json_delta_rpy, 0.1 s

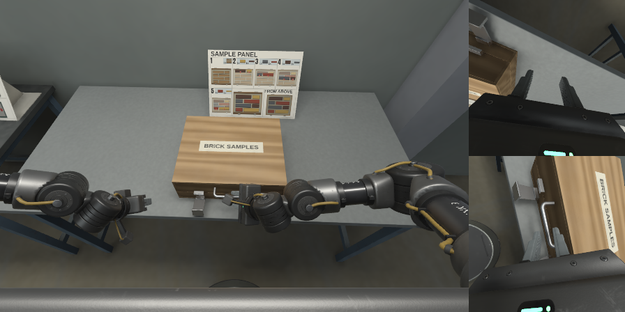R 426 -3 121, 51 42 -75, 84 -4 55, 24. L 414 309 112, 48 -2 -88, -13 99 -9, 53. Base. Head 0 54. Camera 123 0 781, 58 0 -81, 0 -100 0

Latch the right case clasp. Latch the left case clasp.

{"right": {"position": {"x": 7.0, "y": 0.0, "z": -0.3}, "grip": 0.23}, "base": {"forward": -7.1, "left": 0.0, "turn_left": 0.0}}
